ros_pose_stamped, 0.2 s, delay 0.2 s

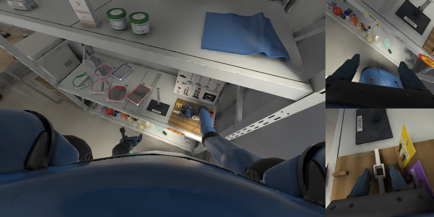R 555 -110 812, 19 68 -71, 96 -26 0, 47. L 263 228 948, 53 4 -85, 20 -98 8, 94. Base. Camera 95 7 1709, 48 5 -88, 11 -99 0
right_pose: {position: {x: 0.5546, y: -0.1100, z: 0.8120}, orientation: {x: -0.734, y: -0.560, z: -0.305, w: 0.233}}
right_gripper: {position: 0.0470}
left_pose: {position: {x: 0.2629, y: 0.2283, z: 0.9480}, orientation: {x: 0.956, y: 0.106, z: 0.274, w: 0.011}}
left_gripper: {position: 0.0940}
base: {forward: 0.0000, left: 0.0000, turn_left: 0.000}

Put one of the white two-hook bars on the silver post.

right_pose: {position: {x: 0.5549, y: -0.1101, z: 0.8123}, orientation: {x: -0.733, y: -0.561, z: -0.305, w: 0.233}}
right_gripper: {position: 0.0000}
left_pose: {position: {x: 0.2628, y: 0.2283, z: 0.9481}, orientation: {x: 0.956, y: 0.106, z: 0.274, w: 0.011}}
base: {forward: -0.0001, left: 0.0001, turn_left: 0.000}
